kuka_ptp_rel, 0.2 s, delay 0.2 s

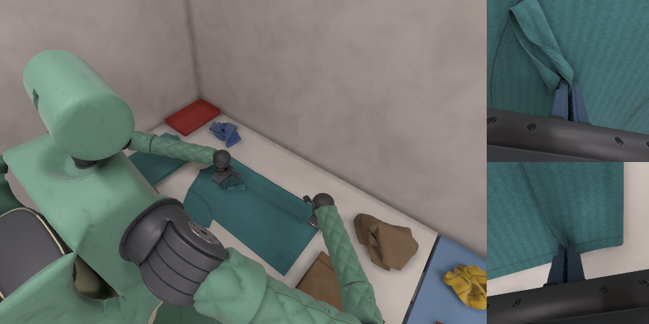R joints 32 50 -56 104 48 -78 -44, 691 -311 24, 14 0 -99, 99 0 14, 2. L joints 34 45 -67 114 48 -87 -28, 574 172 21, 0 0 -100, -100 0 0, 3. Torso joints 866. Base. Camera -3 -470 1124, 51 45 -73, 66 -75 0

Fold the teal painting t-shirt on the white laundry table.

R: PTP_REL {A1 0.93, A2 -0.14, A3 0.13, A4 0.05, A5 0.94, A6 -1.68, A7 -0.22}
R: GRIP(0.0)
L: PTP_REL {A1 0.53, A2 1.62, A3 2.61, A4 1.74, A5 4.21, A6 1.45, A7 -1.21}
L: GRIP(0.0)
